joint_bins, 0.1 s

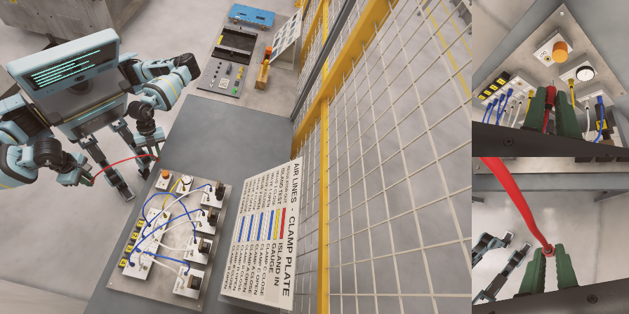R joints 141 50 -84 117 107 -93 24, 449 -190 205, 14 12 -98, 72 -70 1, 15. L joints 149 28 -98 106 95 -75 58, 526 58 210, 40 -16 -91, 37 93 0, 15. Torso joints 356. Base. Camera 1045 -120 1062, -30 43 -85, 70 70 11

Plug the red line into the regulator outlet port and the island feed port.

126 129 127 124 124 131 125 0 125 113 127 123 114 115 170 1 128 128 128 128
